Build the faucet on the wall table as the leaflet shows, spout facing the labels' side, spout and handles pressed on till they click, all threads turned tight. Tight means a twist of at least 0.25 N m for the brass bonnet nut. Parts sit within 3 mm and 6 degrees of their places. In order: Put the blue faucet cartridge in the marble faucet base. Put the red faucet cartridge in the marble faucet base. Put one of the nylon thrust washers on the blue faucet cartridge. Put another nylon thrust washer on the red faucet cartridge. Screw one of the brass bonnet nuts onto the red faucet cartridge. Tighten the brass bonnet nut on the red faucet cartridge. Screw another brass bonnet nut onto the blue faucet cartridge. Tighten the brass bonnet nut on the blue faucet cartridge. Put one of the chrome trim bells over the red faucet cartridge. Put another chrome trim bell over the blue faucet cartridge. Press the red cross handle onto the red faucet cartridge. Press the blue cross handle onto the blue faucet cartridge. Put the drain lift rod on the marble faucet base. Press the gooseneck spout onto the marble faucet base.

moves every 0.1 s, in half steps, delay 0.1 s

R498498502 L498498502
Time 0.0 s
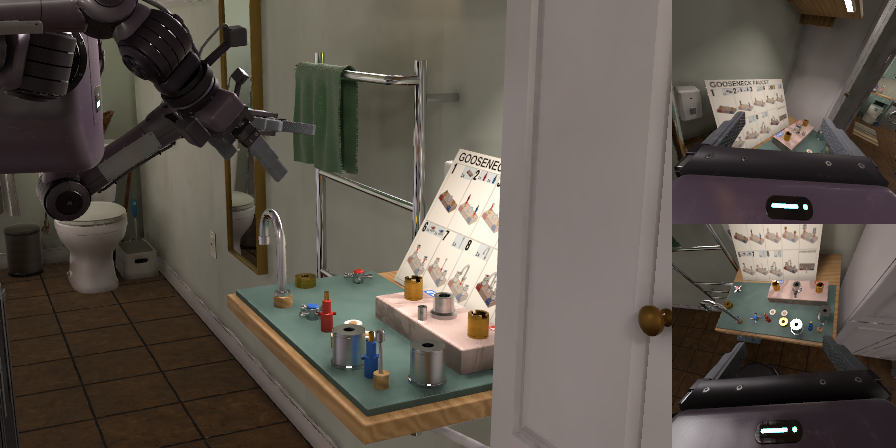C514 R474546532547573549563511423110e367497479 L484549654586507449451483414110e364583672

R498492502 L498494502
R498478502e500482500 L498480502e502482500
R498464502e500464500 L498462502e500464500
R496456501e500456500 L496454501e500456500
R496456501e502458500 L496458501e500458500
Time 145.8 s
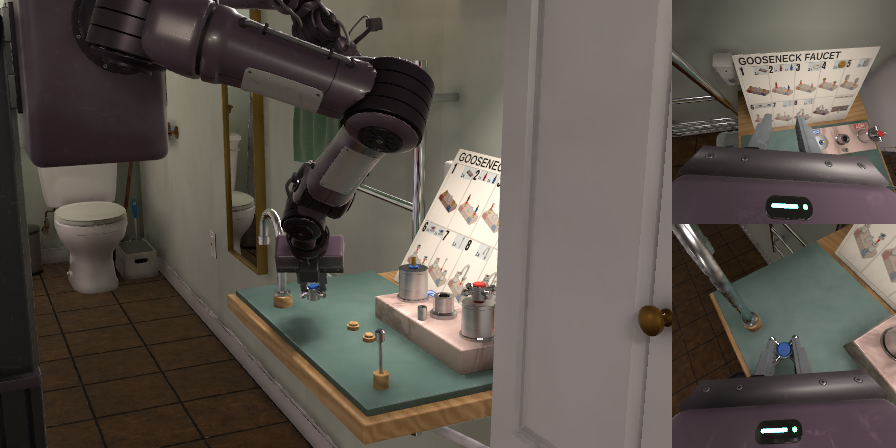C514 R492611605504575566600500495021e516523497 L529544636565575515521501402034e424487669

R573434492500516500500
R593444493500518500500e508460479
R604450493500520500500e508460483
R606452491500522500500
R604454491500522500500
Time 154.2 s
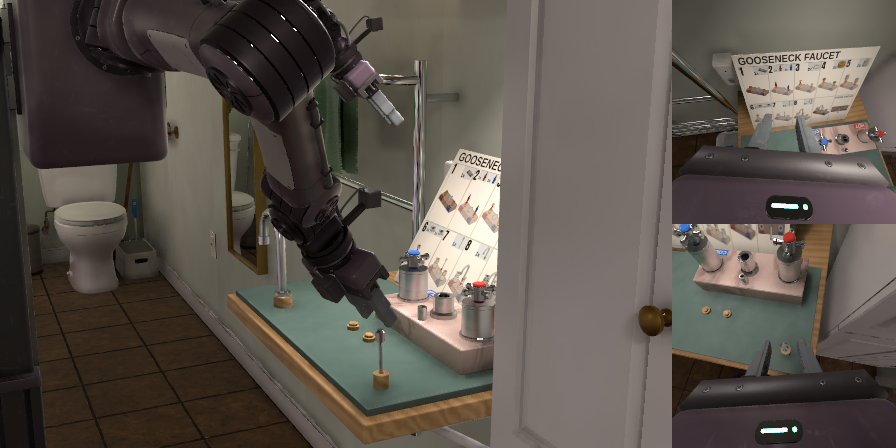C514 R516600530547579539563500423036e485506434 L529544636565575515521501402034e424487669

R503534507503502495500
R503540505
R503534505
R500518502500500498500
hold
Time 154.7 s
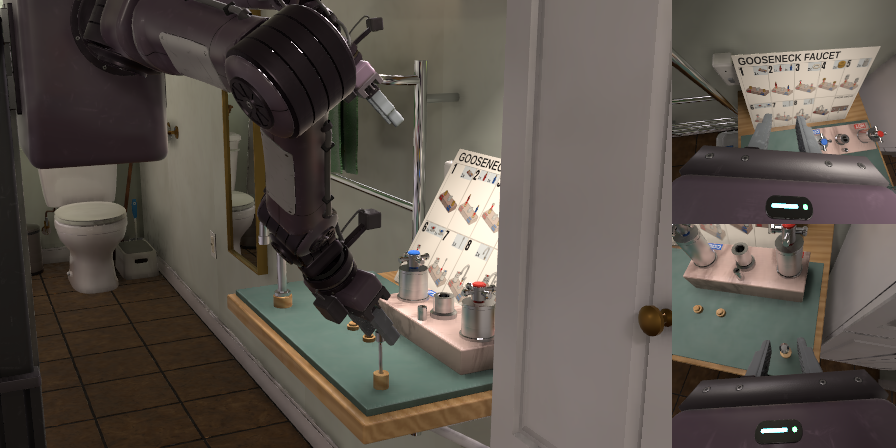C514 R517608532549578539563500422036e490511438 L529544636565575515521501402034e424487669

hold
R498498500500500500463
hold
hold
hold
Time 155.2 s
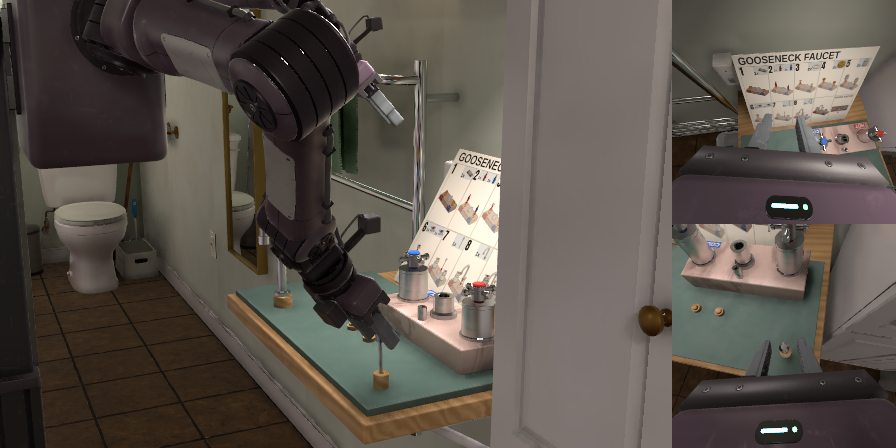C514 R517609532549578539563500422036e491511439 L529544635565575515521501402034e424487669

hold
hold
hold
hold
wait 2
R496484499
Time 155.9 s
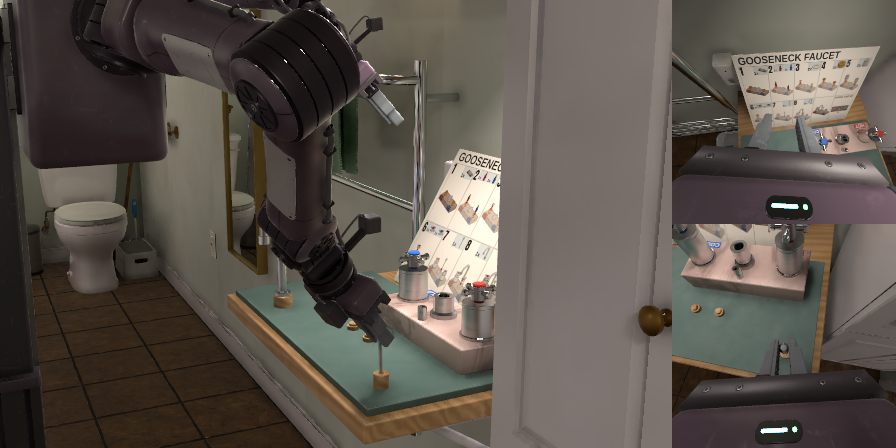C514 R517609532549577539563500422012e491511439 L529544635565575515521501402034e424487669

R496466499
R496458499
R499456504
R510462529500498500500
R523470558
